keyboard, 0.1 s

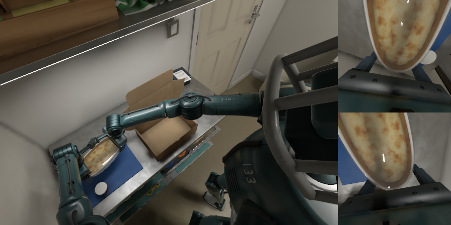R -283 705 331, -30 95 7, -72 -27 64, 91. L -388 697 190, -18 98 0, 70 13 -70, 91. Base. Camera 788, -2 81 59, 100 2 0

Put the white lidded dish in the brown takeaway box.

R> d3 r3 s2 x4 L> d2 r2 s3 x3
